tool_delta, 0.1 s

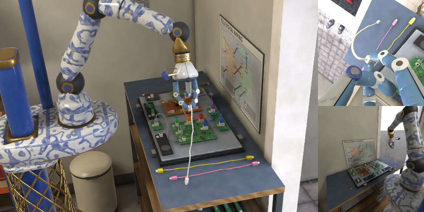R 56 756 1353, 7 93 -35, -18 36 91, 18, tips 0 28 102, 11 1 148, -12 2 149. Base. Camera 1053, -3 49 87, 100 6 0

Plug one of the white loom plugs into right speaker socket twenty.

R508543506506500500485t500500501i487498494m513497494 B500500500
